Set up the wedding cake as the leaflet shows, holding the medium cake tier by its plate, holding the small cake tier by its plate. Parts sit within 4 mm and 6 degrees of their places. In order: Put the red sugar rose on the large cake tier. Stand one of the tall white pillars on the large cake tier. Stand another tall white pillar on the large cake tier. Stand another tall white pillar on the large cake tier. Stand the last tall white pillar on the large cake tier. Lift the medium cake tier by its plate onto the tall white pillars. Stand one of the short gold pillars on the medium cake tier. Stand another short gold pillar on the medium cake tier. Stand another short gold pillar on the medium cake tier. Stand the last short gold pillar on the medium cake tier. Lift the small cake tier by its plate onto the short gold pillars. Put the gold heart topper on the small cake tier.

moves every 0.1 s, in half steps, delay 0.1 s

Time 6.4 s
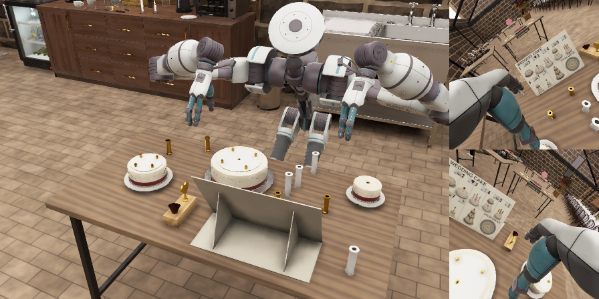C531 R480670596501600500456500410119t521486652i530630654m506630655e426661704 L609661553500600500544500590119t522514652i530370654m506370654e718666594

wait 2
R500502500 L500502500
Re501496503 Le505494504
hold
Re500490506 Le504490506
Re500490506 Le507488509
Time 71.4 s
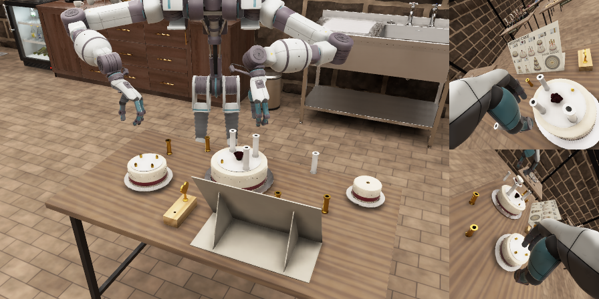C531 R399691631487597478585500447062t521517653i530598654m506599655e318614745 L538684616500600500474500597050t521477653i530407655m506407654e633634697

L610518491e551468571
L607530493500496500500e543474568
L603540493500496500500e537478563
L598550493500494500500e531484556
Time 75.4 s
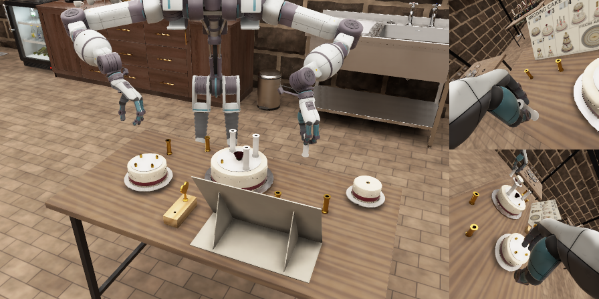C531 R399691631486597478585500447062t521517653i530598654m506599655e318614745 L584703608500600499471501596013t521460653i531426655m506426654e649626722

L414428484502518501500
L417426481500518500500
L415426480500516500500
L413430481500516500500e469496439
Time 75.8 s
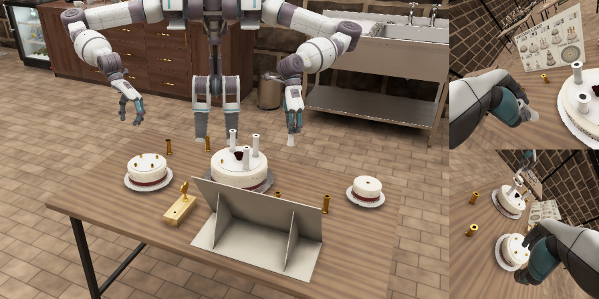C531 R399691631486597478585500447062t521517653i530598654m506599655e318614745 L567688604500600500483500599013t522459653i530426655m506426654e645626712

L411434480500516500500
L404446480500518500500
L397460477502518501500
L393478477502516501500e442512426
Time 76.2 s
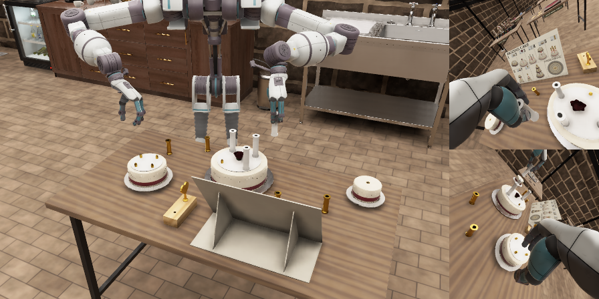C531 R399691631486597478585500447062t521517653i530598654m506599655e318614745 L548674600500600499495501600013t522459653i530426655m506426654e638626699

L391488476500516500500e439510429
L388498477500516500500e435514432
L389500475500518500500e430516434
L391506476499518502500e428518438
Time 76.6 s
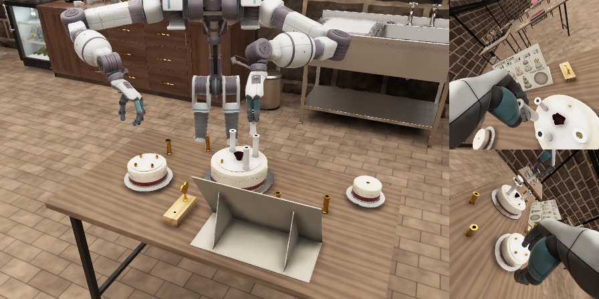C531 R399691631486597478585500447062t521517653i530598654m506599655e318614745 L525671596500600500507499600013t522459653i530426655m506426654e625629684

L394512478497516501500e430516445
L410540482498516499500
L430568486497516501500
L462592493499512502500
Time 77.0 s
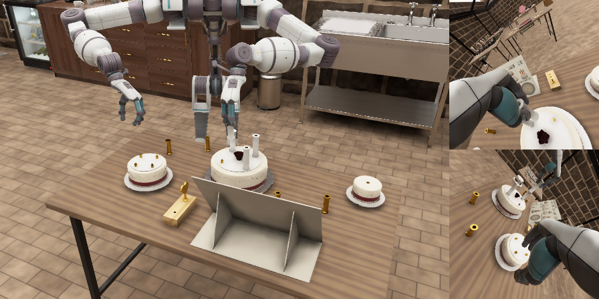C531 R399691631486597478585500447062t521517653i530598654m506599655e318614745 L504674591501600500519500598013t522459653i530426655m506426654e610632672

L488596497499508502500
L500578500e499530513
L504556502
L502528501
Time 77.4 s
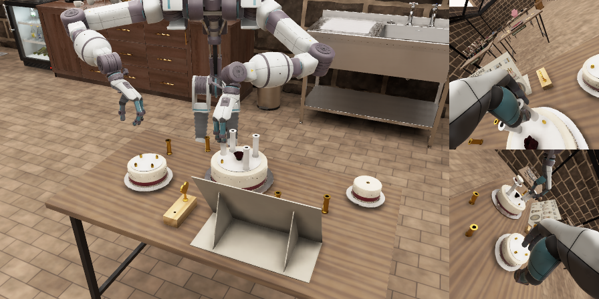C531 R399691631487597478585500447062t521517653i530598654m506599655e318614745 L498691590500600500526500597013t522459653i530426655m506426654e606641673

hold
hold
hold
hold
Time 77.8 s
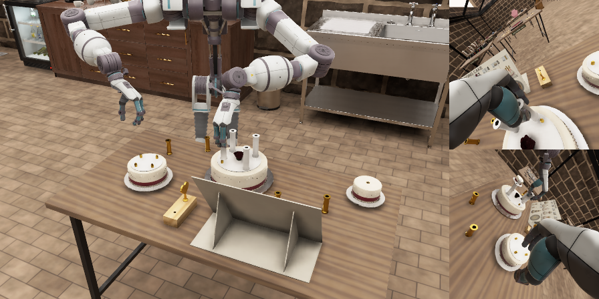C531 R399691631487597478585500447062t521517653i530598654m506599655e318614745 L499696590500600500526500597013t522459653i530426655m506426654e606642674

hold
L499500502
L496502505t503489497i499509497
L494504508
L494506508
L496504509
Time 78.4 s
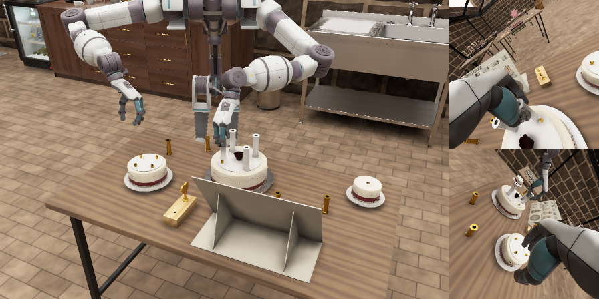C531 R399691631487597478585500447062t521517653i530598654m506599655e318614745 L498697591500600500526500597013t523459653i530426655m506426654e606643674

L496504509
L496504509
L494506508
L494506508
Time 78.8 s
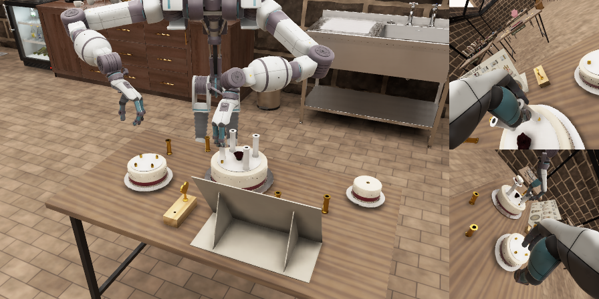C531 R399691631487597478585500447062t521517653i530598654m506599655e318614745 L497697593500600500525500597013t523460653i530426655m506426654e606644674

L497508507
L498510504
L499512502
L500512500
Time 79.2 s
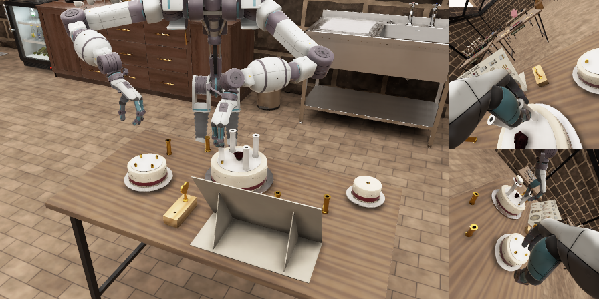C531 R399691631487597478585500447062t521517653i530598654m506599655e318614745 L496699594500600500526500597013t523460653i530426655m506426654e606645675

L500510500
L500510500t500489497i500509497
L500510500
L500512500
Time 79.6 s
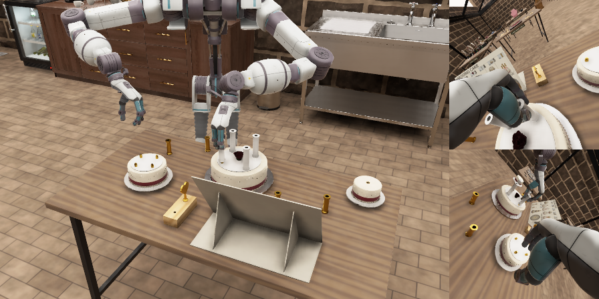C531 R399691631487597478585500447062t521517653i530598654m506599655e318614745 L496701594500600500525500597013t523460653i530426655m506426654e606646675

L500510500
L500512500
L500512500
hold
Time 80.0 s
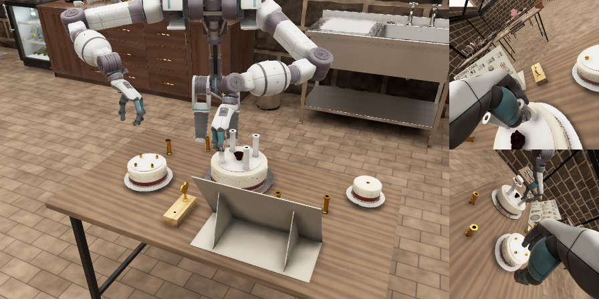C531 R399691631487597478585500447062t521517653i530598654m506599655e318614745 L496704594500600500525500597013t522460653i530426655m506426654e605647676

L500500500
L500498500
hold
hold
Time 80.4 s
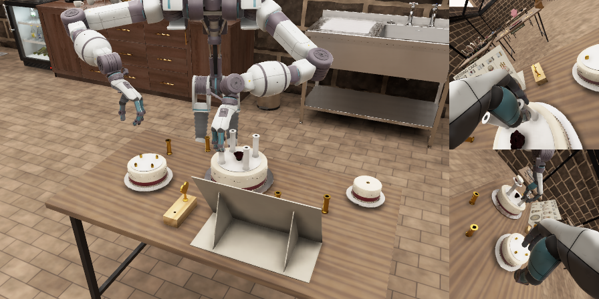C531 R399691631487597478585500447062t521517653i530598654m506599655e318614745 L496704594500600500526500597013t522460653i530427655m506426654e605647676

hold
hold
R495504485504502495500 Lt501492498i500505498m500502499
R490508466511506489500 Lt500498500i500501500m500501500
R484514444516510483500 Lt500501500i500499500m500499500
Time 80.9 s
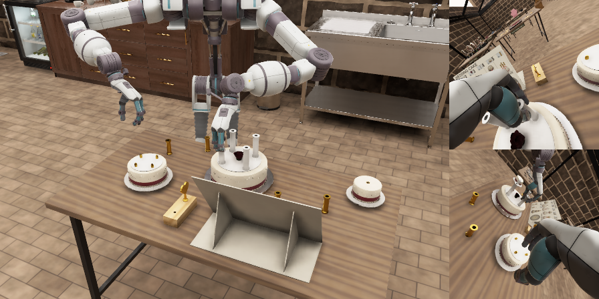C531 R398691630487597479585499447062t521517653i530598654m506599655e319614744 L496704594500600500525500597013t522460653i530426655m506426654e605647676

R479518431519514480500 L498502499
R476522423523516477500 Lt500501500i500499500m500499500
R475522418523516475500 Li500499500m500499500
R476524416523516475500 Lt500504500i500496500m500496500
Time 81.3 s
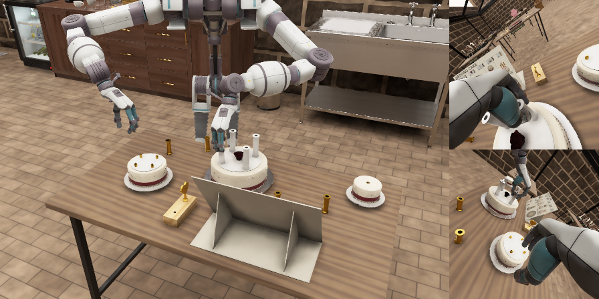C531 R396694620498600491580496440062t521517653i530598654m506599655e322620734 L496704594500600500525500597016t522462653i530425655m506425654e605647676

R476524416523516477500 L500498500t500508500i500490500m500490500
R475524418523516477500e541536426 L500486500t500510500i499488500m500487500
R475528420523516475500e547534424 L500472500t500511500i499488500m500488500
R476536423523516475500 L500458500t500511500i500490500m500490500
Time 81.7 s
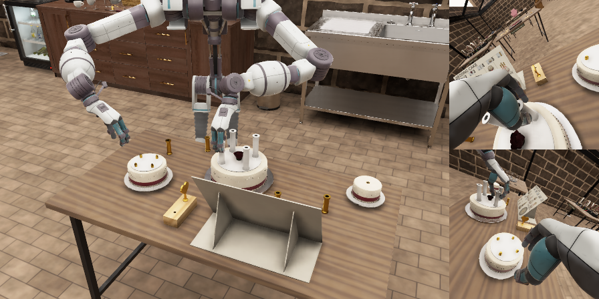C531 R391700602519598509571493430062t521517653i530598654m506599655e330629719 L496703594500600500525500597032t521468653i530416655m506416654e605647675

R480550429523516477500 L495452502500498500500t500511500i500490500m500490500
R483562441523516477500 L476454512500494506500t500509500i500491500m500491500
R487572453523516477500 L454464522499488513500
R492584473524516478500 L443496533498482521500
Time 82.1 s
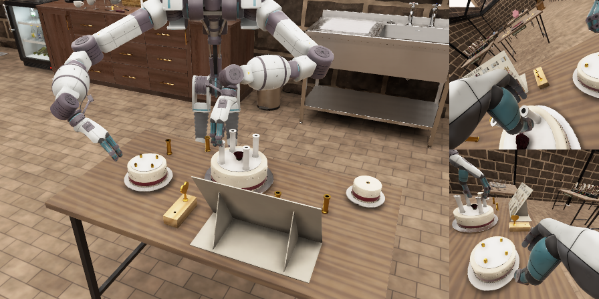C531 R388708587538590522561493421062t521517653i530598654m506599655e342638703 L494694595498600499524501597057t521481654i530404655m506403654e605644674

R495588485524516478500 L439526531497476527500e479550513
R498586495522516479500 L442550534497474529500
R501578498519514480500 L444554531497474529500
R503566503514510488500 L443556533496474531500
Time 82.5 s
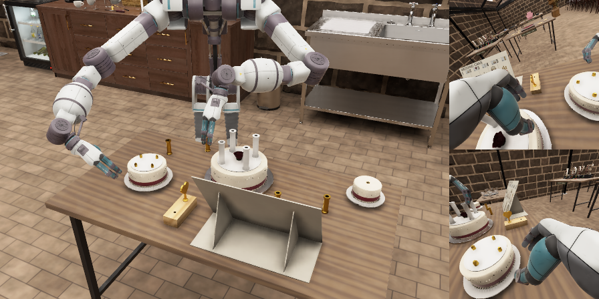C531 R387725584556576531551497414062t521517653i530598654m506599655e358650692 L482697601481598496508505600062t521483653i530401655m506400654e601654676

R503550503506504496500 L443554533494474530500
R501528503502502501500 L442554534495474528500e466578540
L442556534497474529500e461576542
L443558533496474531500e458580550
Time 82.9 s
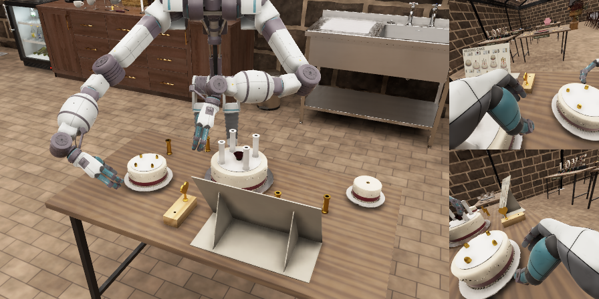C531 R388735584563571533547500412062t521517653i530598654m506599655e368655686 L469708608463592489488507599062t521483653i530401655m506400654e594670684

L443560533494474530500e453582556
L446562530495474528500
L448564526497474529500
L454566522497476529500
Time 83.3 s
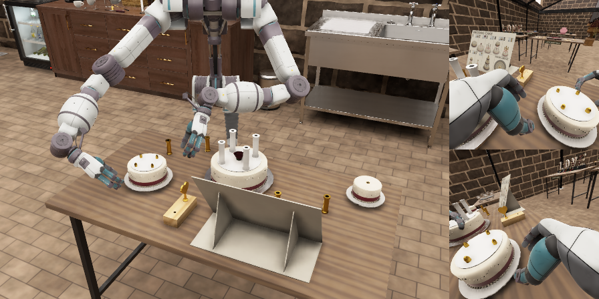C531 R388735584562571533547500412062t521517653i530598654m506599655e367655687 L457719614447582478468505595062t521483653i530401655m506400654e584686694

L461566516496478526500e451558560
L473558508496486516500
L482546501497492507500
L492528499
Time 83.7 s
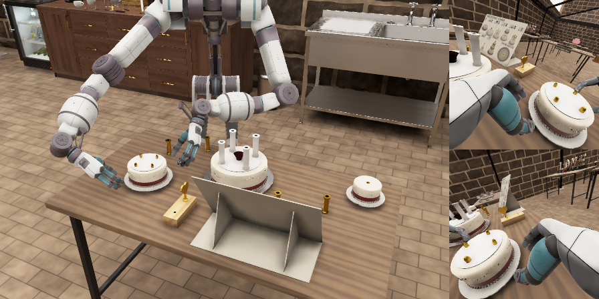C531 R388735584562571533547500412062t521517653i530598654m506599655e367655687 L449732617438571468454500589062t521483653i530401655m506400654e575698706

hold
hold
hold
hold
hold
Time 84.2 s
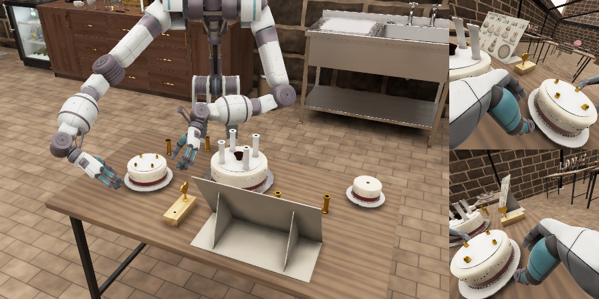C531 R388735584562571533547500412062t521517653i530598654m506599655e368655687 L448735616437571467453500588062t521483653i530401655m506400654e573700708

Lt500501500i500498500m500501500
Lt500507501i498491501m500512496
Lt500518501i495481501m501535475
Lt501521500i493474498m502543451
Lt500523498i494482498m502531447
Li496488497m502512468
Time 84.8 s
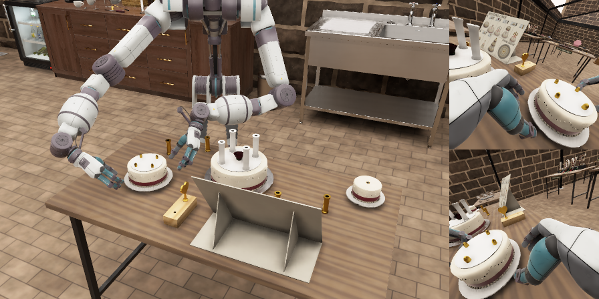C531 R388735584562571533547500412062t521517653i530598654m506599655e368655687 L448735616438571467453500588070t521499655i525382656m507434630e573700708

Lm501503488
Lm500500494
hold
Rt500499500i499502501m500499499
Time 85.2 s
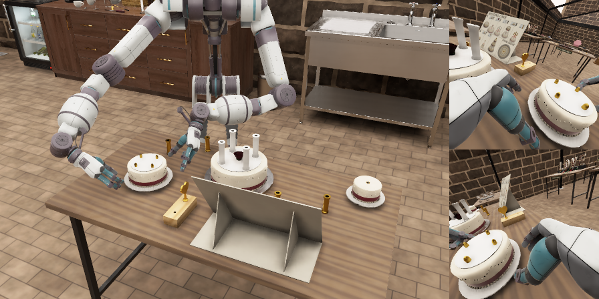C531 R388735584562571533547500412062t521517653i530598654m506599655e368655687 L448735616438571467453500588084t521513652i521371653m509446597e573700708

Rt500492501i498510502m500486494
Rt500482502i495516502m500468477
Rt501478501i493524499m502460455
Rt501477498i494521497m502470449
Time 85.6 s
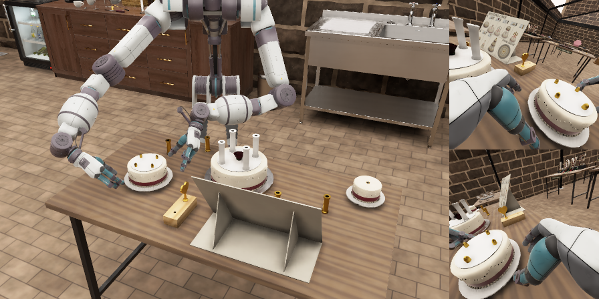C531 R388735584562571533547500412067t521509654i528608656m506584647e368655687 L448735616438571467453500588085t521513652i521371653m508446593e573700708

Rm502486462
Rt500492498
Ri499502499m500499494
Rm500500498
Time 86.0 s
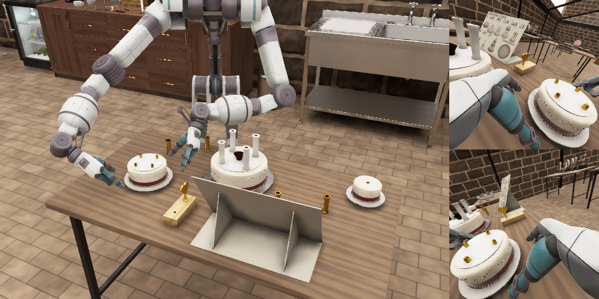C531 R388735584562571533547500412083t522487652i522628653m508554595e368655687 L448735616438571467453500588085t521513652i521371653m508446593e573700708

R504508502 L496506498
R510520506 L488518493
R520530510 L482530486
R521534511 L479528483
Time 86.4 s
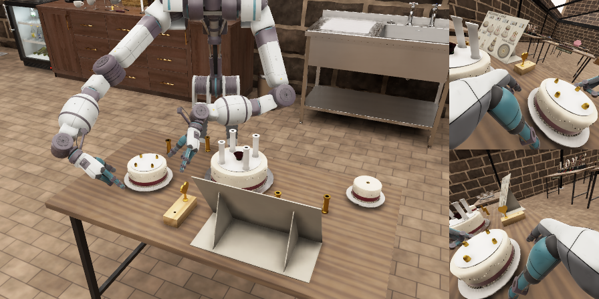C531 R389737585562571533547500412084t522486652i522626654m508554593e368656687 L447737616437571467453500588085t521513652i521371653m508446593e571700708

R521532511 L480516485
R520532510501498498500 L481508488
R516524509 L485508489
R513514505500500500500 L489506491
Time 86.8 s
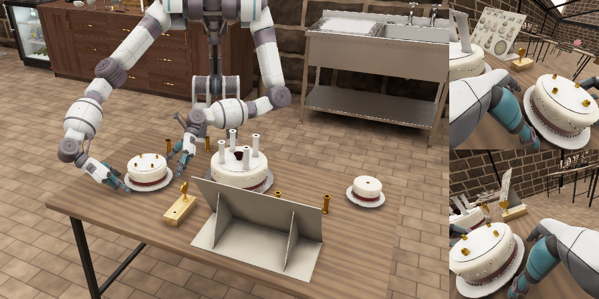C531 R393744587562571534547500412084t522486652i522626654m508554593e370660688 L443741613437571467453500588085t521513652i521371653m508446593e566701707

R508506506 L492504494
R508504506 L491500496
R508504508 L491500496
R508504506 L492502494
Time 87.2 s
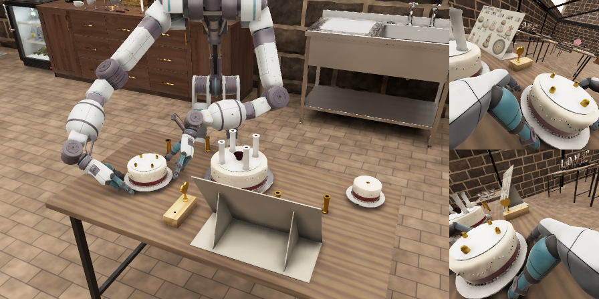C531 R396746588562571534547500412084t522486652i522626654m508554593e369661690 L440742611438571467453500588085t521513652i521371653m508446593e564701706

R509504504 L492504494
R510504502 L492502494
R509504504 L493502497
R508504506i501504499 L493502497
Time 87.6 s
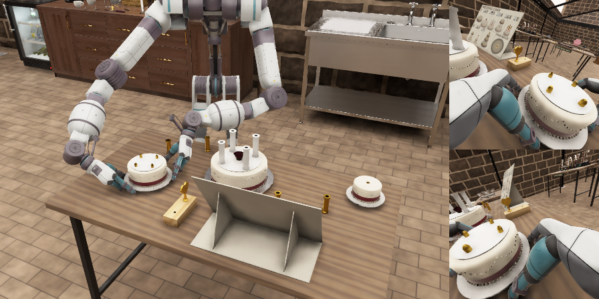C531 R397747589562571533547500412084t522486652i521626654m508554593e368662691 L439742610438571467453500588085t521513652i521371653m508446593e561701706

R510504506i501505498 L493504497
R510504506 L491502496i501501500
R510504506t499501500 L490500494t501500500
R512504507i503502499 L490500494i502502501
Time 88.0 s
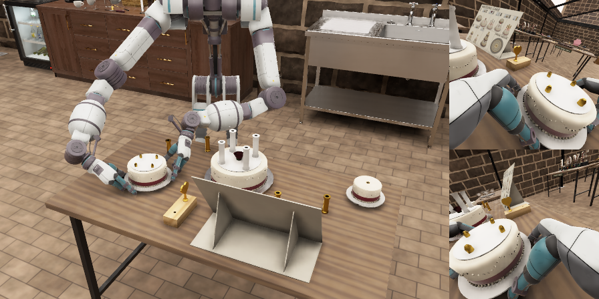C531 R398747590562571533547500412086t522486652i520630652m508554593e367662693 L438743610438571467453500588086t521514652i521369652m508446593e560702706

R512504507 L490502494498502499500t502498501
Ri504502500 Li502504502
R510506506t500503501 Lt503495502
Rt501503501i505501500 Lt503494502i503506502
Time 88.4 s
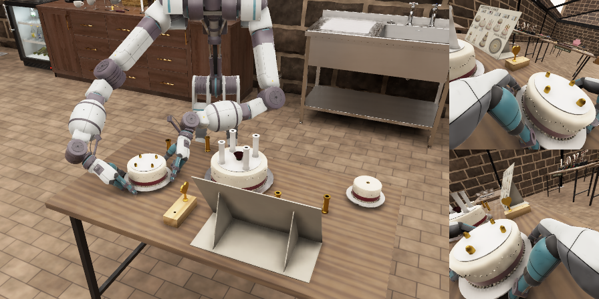C531 R399747590562571533546501411087t521485651i520630652m508554593e366662694 L436743609438571467453500588091t520518650i520367651m508446593e559702705

Lt503494502
Ri504497502 Lt503493503i503507503
Rt502504501 Li502507503
R507504503t502505501i504497501 L496500498500500500500t503492503i502508503
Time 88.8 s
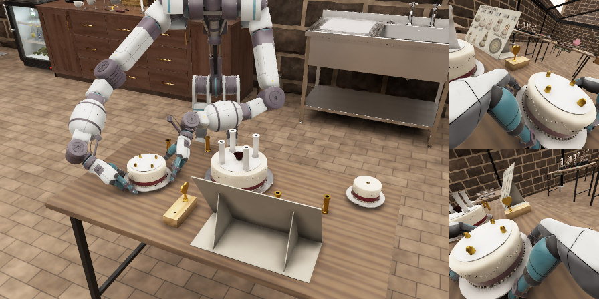C531 R399747590562571534546501411089t520484651i521632652m508554593e366662694 L436743609438571467453500588090t521517651i521368651m508446593e559702705

R504502502i504496502 L502502501t503492503i502509503
R497498497t502505501i504495502 L507502503t503491503
R490494494t502505501i503495502 L514502508
R483490489t501506501i502494502 L520502510i500508502
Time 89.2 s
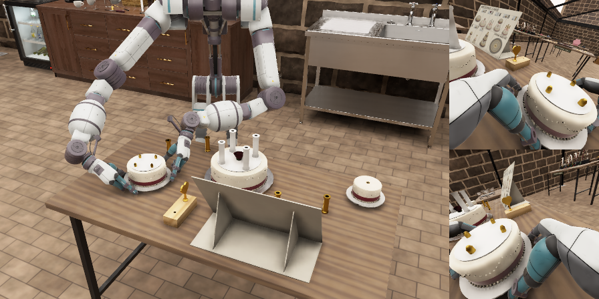C531 R398747590562570534547502412087t522486651i523632652m508554593e367662693 L437743610438571467453500588087t523516651i523370653m508446593e560702706

R481488488i501495502 L523502512t500494502
R482490490i500496502 L521502511t499501500i499498500
R483494493t500499500i498500500 L518502510t498505498i499494498
R487496495t499496500i497502499 L510502506t498506498i499494498
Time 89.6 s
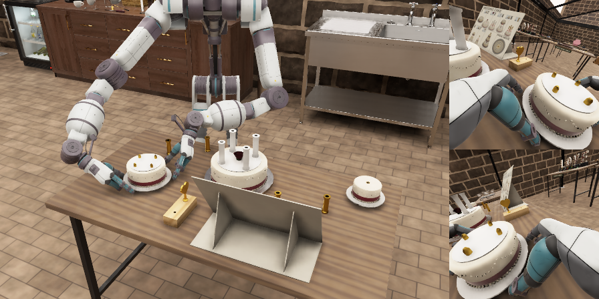C531 R395745588563570534547500412079t523491652i525627654m508554593e369661689 L441743612438571467453500588076t524508654i523377655m508446593e564702708

Rt499495500 L504500502i499496499
R498500499
hold
hold
